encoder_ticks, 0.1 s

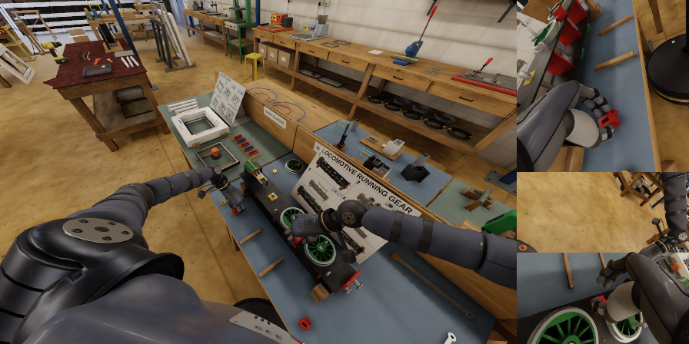R joints 75 28 -108 102 98 -39 -46, 383 9 167, 2 0 -100, -33 95 0, 26, tips 15 28 123, 23 69 125, 6 68 125, -10 40 66, -21 39 59. L joints 31 48 -53 63 103 -66 -102, 452 326 28, 0 0 -100, 7 100 0, 19, tips 16 -31 124, 24 -67 126, 6 -65 125, -10 -41 57, -21 -40 52. Torso joints 900. Base. Camera 120 35 770, 60 30 -74, 45 -89 0
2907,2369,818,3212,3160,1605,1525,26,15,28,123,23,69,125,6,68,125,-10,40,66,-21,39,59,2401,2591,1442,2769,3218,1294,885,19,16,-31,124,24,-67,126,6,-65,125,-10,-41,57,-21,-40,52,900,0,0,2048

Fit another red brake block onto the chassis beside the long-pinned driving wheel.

2887,2394,794,3266,3198,1545,1345,31,15,24,124,24,70,125,6,70,125,-10,40,66,-21,39,59,2401,2590,1441,2768,3217,1294,885,5,17,-51,117,22,-54,123,6,-55,121,-11,-42,56,-21,-41,52,900,0,0,2048
